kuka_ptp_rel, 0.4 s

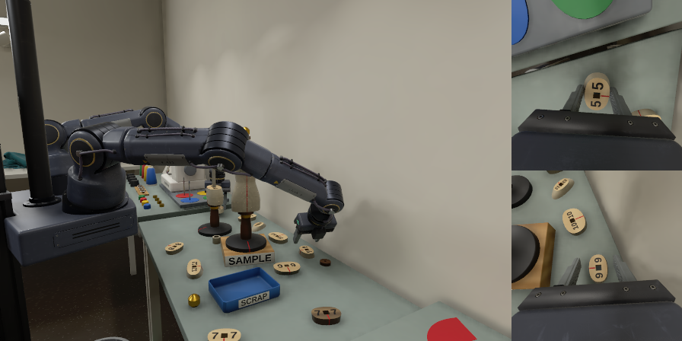R joints 62 71 39 45 -12 65 -102, 542 -515 52, 37 53 -77, 82 -58 -1, 61. L joints -24 86 -23 44 5 58 67, 621 -3 36, 0 0 -100, 75 -66 0, 49. Torso joints 529. Base. Camera -250 -1009 429, 73 66 -17, 67 -75 0

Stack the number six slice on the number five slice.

L: PTP_REL {A1 -3.42, A2 -8.62, A3 3.15, A4 4.34, A5 -4.40, A6 4.31, A7 -16.38}
L: GRIP(47.2)
